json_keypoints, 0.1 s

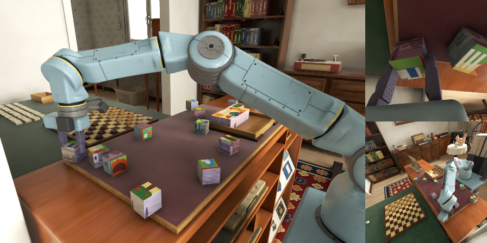R 655 313 45, -1 1 -100, -92 -40 1, 39. Base. Camera 125 559 309, 58 -74 -34, -78 -62 0
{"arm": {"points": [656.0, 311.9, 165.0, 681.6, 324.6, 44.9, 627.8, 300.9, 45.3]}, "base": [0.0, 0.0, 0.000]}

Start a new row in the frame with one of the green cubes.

{"arm": {"points": [655.8, 311.9, 169.0, 678.3, 323.1, 48.9, 631.1, 302.3, 49.2]}}
